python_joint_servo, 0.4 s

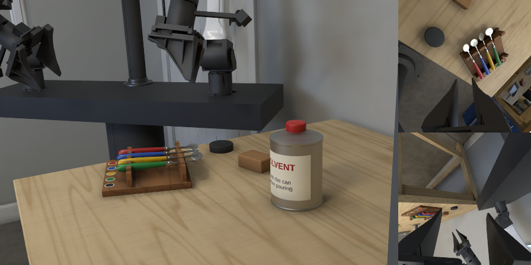R joints 27 4 119 39 42 -42, 288 -61 134, -15 76 -63, -95 6 30, 75. L joints -4 -16 126 48 83 -88, 349 343 159, 39 -10 -91, 92 10 38, 24. Camera 1258 733 334, -88 -37 -28, -37 93 -6
right.servo_j([0.478, 0.061, 2.074, 0.679, 0.729, -0.742])
right.gripper.move(0.075)
left.servo_j([-0.074, -0.287, 2.195, 0.836, 1.441, -1.541])
left.gripper.move(0.024)

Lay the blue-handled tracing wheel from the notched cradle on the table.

left.servo_j([-0.077, 0.013, 1.953, 0.829, 1.306, -1.335])
